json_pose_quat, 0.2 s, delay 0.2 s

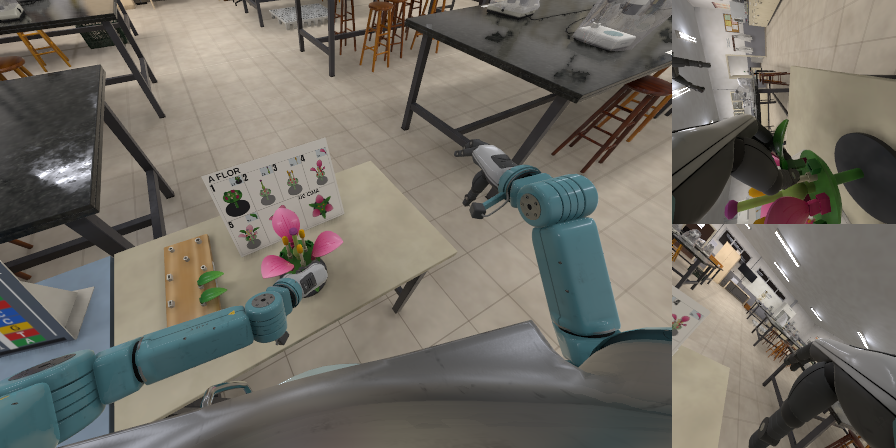R 442 -400 1146, 47 -9 -88, 87 -15 48, 96, tips 15 -12 123, 21 106 124, 4 106 125. L 404 -9 937, 72 10 -69, -20 98 -6, 4, tips 16 -34 124, 16 -60 125, 6 -45 63. Base. Head -13 53. Camera 95 -17 1537, 58 -13 -80, -23 -97 0
{"right": {"position": [0.442, -0.400, 1.146], "rotation": [0.190, 0.743, 0.623, 0.154], "gripper": 0.096, "thumb": [0.015, -0.012, 0.123], "index": [0.021, 0.106, 0.124], "middle": [0.004, 0.106, 0.125]}, "left": {"position": [0.404, -0.009, 0.937], "rotation": [0.394, -0.105, 0.913, 0.012], "gripper": 0.004, "thumb": [0.016, -0.034, 0.124], "index": [0.016, -0.060, 0.125], "middle": [0.006, -0.045, 0.063]}, "base": [0.000, 0.000, 0.000], "head": [-0.228, 0.932]}

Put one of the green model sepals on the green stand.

{"left": {"position": [0.408, -0.008, 0.936], "rotation": [0.394, -0.109, 0.913, 0.013], "gripper": 0.000, "thumb": [0.017, -0.045, 0.121], "index": [0.017, -0.050, 0.121]}}
